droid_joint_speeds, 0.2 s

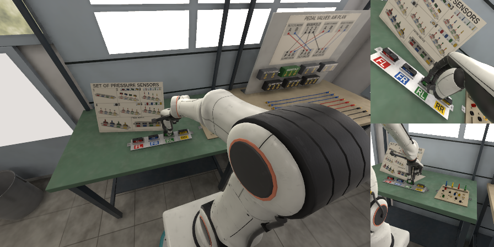R joints -3 -6 129 7 25 -19, 556 70 916, -2 6 -100, 99 11 -1, 14, tips 22 47 176, 34 85 178, 10 80 178, -15 61 79, -31 59 72. Torso joints 422. Base. Camera 19 132 1492, 68 -21 -70, -30 -95 0

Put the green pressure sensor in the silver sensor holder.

[0.00, 0.06, 0.05, 0.11, -0.13, -0.05, 1.00, 0.000, 0.000, 0.000, 0.000, 0.000, 0.000, 0.000, 0.000, 0.000, 0.000, 0.000, 0.000, 0.000, 0.000, 0.000, 0.000, 0.000, 0.000, 0.00]
